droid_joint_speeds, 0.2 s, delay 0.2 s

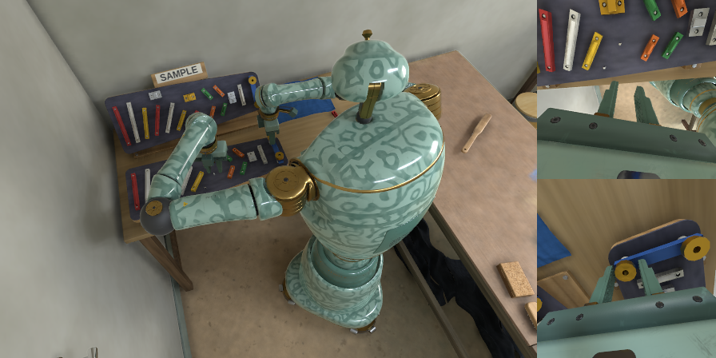R joints 73 3 -73 89 110 -130 -120, 442 44 93, 0 0 -100, -91 41 0, 38. L joints 100 72 -90 127 126 -110 55, 389 310 172, 0 0 -100, -57 -82 0, 27. Torso joints 298. Base. Camera -284 503 1120, 47 -28 -84, -57 -82 -5

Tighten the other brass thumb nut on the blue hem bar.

[-0.05, -0.01, 0.04, 0.02, -0.06, -0.04, -0.47, 0.65, 0.00, 0.00, 0.00, 0.00, 0.00, 0.00, 0.00, 0.75, 0.000, 0.000, 0.000, 0.00]
